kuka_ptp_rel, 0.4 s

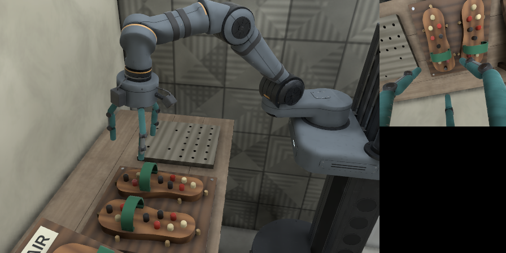R joints -11 -23 35 64 -31 89 -21, 606 272 159, 13 0 -99, -50 86 -6, 113. Torso joints 694. Camera 340 926 648, 15 -83 -54, -98 -17 0

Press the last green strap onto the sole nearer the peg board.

END
